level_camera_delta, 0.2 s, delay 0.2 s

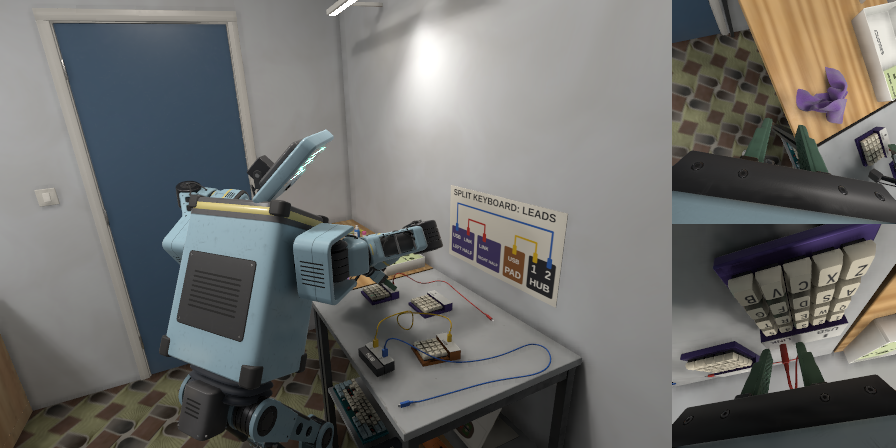R 168 685 1288, 66 71 24, -34 -1 94, 34. L -272 547 1413, 27 89 37, 95 -19 -24, 34. Base. Camera 738, -2 31 95, 100 7 0

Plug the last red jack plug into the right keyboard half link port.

R484476492499500500500 L500500500 B500500500
